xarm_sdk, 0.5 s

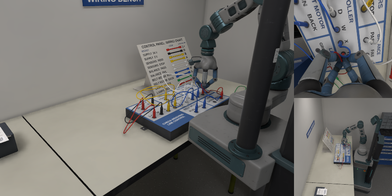R 401 -117 913, 0 0 -100, 71 -70 0, 1, tips 0 -13 153, 10 0 153, 0 8 152, -9 0 152. Base. Camera -371 663 1317, 79 -46 -41, -50 -86 0
arm.set_servo_cartesian([400.8, -117.0, 912.6, -179.8, 0.1, 45.2])
arm.set_gripper_position(6)
arm.move_thumb(0.0, -12.5, 153.1)
arm.move_index(9.7, 0.0, 152.8)
arm.move_middle(0.0, 7.6, 152.1)
arm.move_ring(-9.1, 0.0, 152.4)
base.move(0.0, 0.0, 0.0)

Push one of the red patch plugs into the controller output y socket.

arm.set_servo_cartesian([400.4, -116.6, 902.8, -179.8, 0.1, 45.2])
arm.set_gripper_position(0)
arm.move_thumb(0.0, 6.5, 140.9)
arm.move_index(-19.7, 0.0, 129.3)
arm.move_middle(0.0, -20.8, 129.7)
arm.move_ring(19.6, 0.0, 129.5)
